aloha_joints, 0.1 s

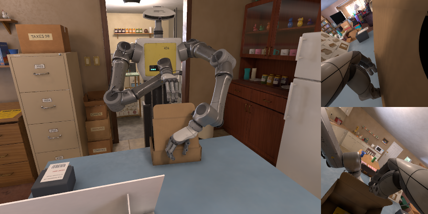R joints 45 20 -63 129 -12 -113 73, 552 -13 295, 41 -2 -91, 91 -5 41, 0, tips 18 45 133, 25 55 135, 7 54 135, -11 55 131. L joints 82 23 -127 58 6 33 87, 663 -22 66, -13 -4 -99, -16 99 -2, 47, tips 13 -19 134, 25 -82 135, 7 -82 135, -12 -83 131. Torso joints 839. Base. Camera 1403 -227 542, -94 16 -31, 18 98 -2
[1.437, 0.403, -2.221, 1.013, 0.105, 0.579, 1.518, 0.45, 0.013, -0.019, 0.134, 0.025, -0.082, 0.135, 0.007, -0.082, 0.135, -0.012, -0.083, 0.131, 0.786, 0.350, -1.105, 2.249, -0.205, -1.975, 1.282, 0.00, 0.018, 0.045, 0.133, 0.025, 0.055, 0.135, 0.007, 0.054, 0.135, -0.011, 0.055, 0.131, 0.839, 0.000, 0.000, 0.000]

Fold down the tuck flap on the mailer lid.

[1.437, 0.402, -2.221, 1.011, 0.105, 0.580, 1.518, 0.45, 0.014, -0.019, 0.134, 0.025, -0.082, 0.135, 0.007, -0.082, 0.135, -0.012, -0.083, 0.131, 0.772, 0.356, -1.114, 2.231, -0.217, -1.947, 1.290, 0.00, 0.018, 0.047, 0.133, 0.025, 0.053, 0.135, 0.007, 0.053, 0.135, -0.011, 0.056, 0.131, 0.839, 0.000, 0.000, 0.000]
